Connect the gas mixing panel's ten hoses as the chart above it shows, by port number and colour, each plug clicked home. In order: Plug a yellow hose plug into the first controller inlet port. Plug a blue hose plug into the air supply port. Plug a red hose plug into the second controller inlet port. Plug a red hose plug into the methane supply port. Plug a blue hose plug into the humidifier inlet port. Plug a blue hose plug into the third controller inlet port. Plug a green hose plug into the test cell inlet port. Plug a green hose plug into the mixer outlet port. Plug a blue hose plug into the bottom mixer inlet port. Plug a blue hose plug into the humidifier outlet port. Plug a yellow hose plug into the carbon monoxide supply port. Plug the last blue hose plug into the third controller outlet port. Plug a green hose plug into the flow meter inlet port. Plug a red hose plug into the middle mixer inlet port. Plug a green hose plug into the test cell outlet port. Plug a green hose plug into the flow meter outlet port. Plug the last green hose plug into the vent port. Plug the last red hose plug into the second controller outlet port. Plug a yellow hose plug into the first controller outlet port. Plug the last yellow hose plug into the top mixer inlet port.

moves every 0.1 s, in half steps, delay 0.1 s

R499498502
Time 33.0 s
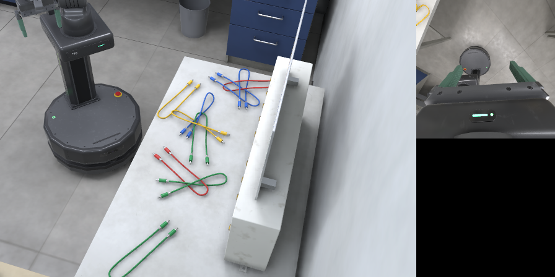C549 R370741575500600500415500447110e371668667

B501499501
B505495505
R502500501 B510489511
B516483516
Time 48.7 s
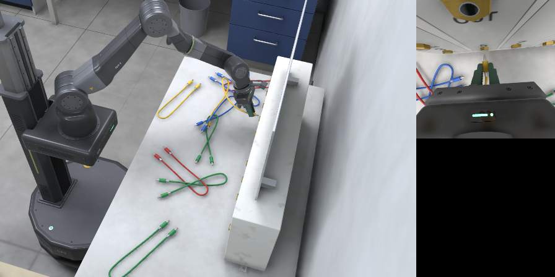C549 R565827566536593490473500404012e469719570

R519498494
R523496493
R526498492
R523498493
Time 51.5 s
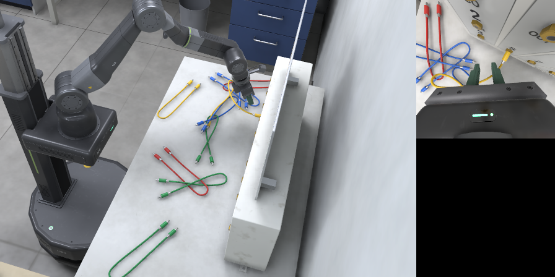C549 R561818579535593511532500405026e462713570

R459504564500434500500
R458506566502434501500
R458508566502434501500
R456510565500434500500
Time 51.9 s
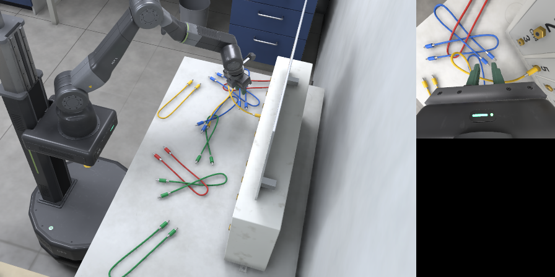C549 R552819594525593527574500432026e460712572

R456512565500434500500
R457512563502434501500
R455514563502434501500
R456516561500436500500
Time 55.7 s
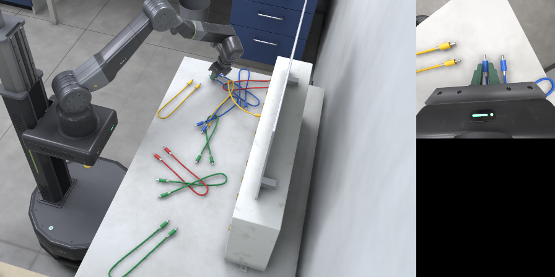C549 R526838634473593526568500573013e468730595

R495404496502554501500
R496394494503562503500
R496388494501564503500
R496388494502566501500
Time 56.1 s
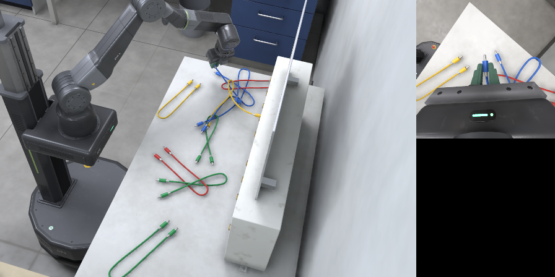C549 R525815633486592537593500536013e455711586

R494388492503566499500
R495388490502566501500
R497388490502566501500
R497390490503564499500
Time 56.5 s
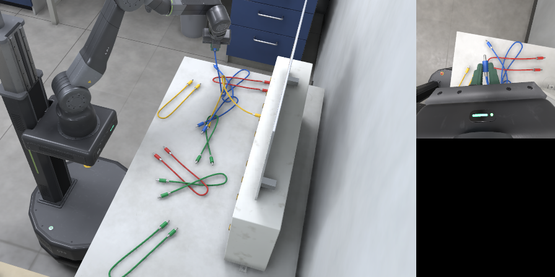C549 R525794632503591541600500492013e442701581

R496390486503566499500
R495392477503566499500
R495398465501566498500
R494406449501566498500
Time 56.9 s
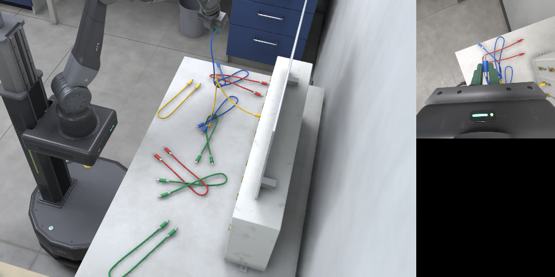C549 R524770629524590536583500445013e427692575

R493416428503566499500
R492428408501564498500
R493448392501556498500
R494468382501550498500
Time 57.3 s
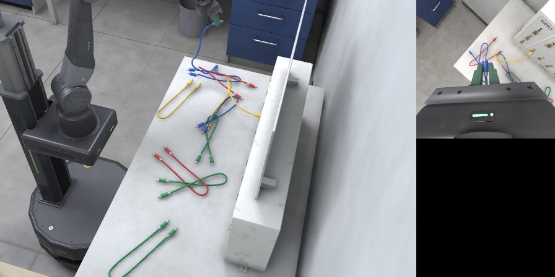C549 R523751613539590521546500411013e415687567

R495484375500542500500
R493494373498536499500
R495500373498534499500
R501506375500534500500
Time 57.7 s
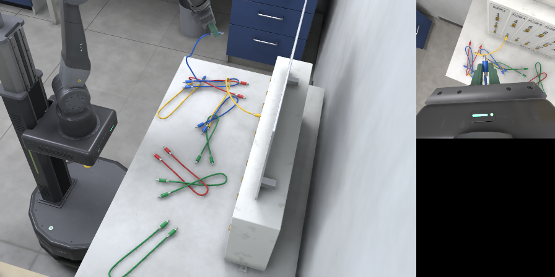C549 R522747587545589507515500401013e407684560

R514520380498536499500
R532534395498536499500
R558554437498532499500
R577570486498526499500
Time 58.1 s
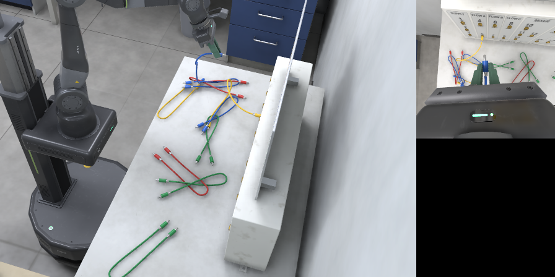C549 R525751561546589495488500401013e407684557

R577576533498516499500
R566570565501508498500
R558564584
R554564589
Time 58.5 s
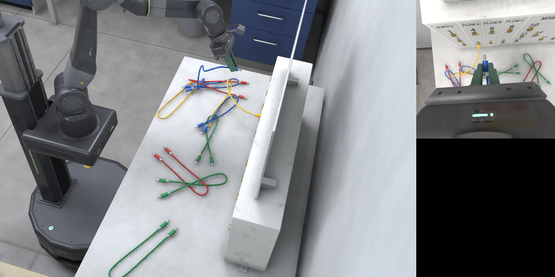C549 R541766565545589488474500403013e426690563

R553570584
R548578574
R542588561
R534596543
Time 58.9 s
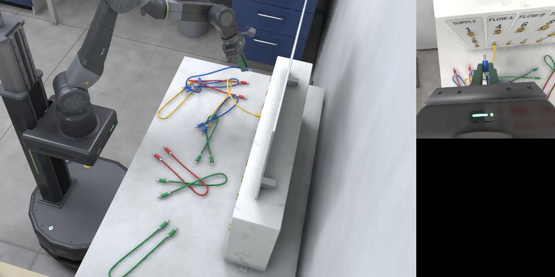C549 R553782583545589487474500404013e442699573

R525602526
R518606510
R515608501
R514604496
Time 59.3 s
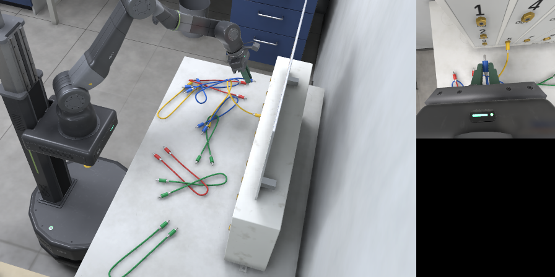C549 R560804590545589488474500403013e454709579

R517590493
R522572491
R527540490
R529512491
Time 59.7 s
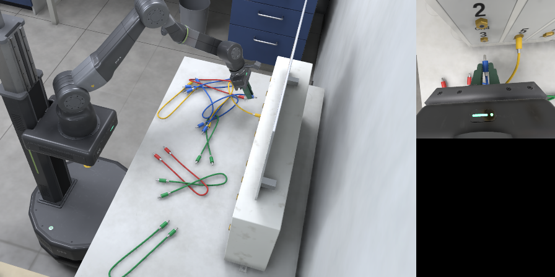C549 R565826588545589488474500403013e466721582

R517498493
hold
hold
hold
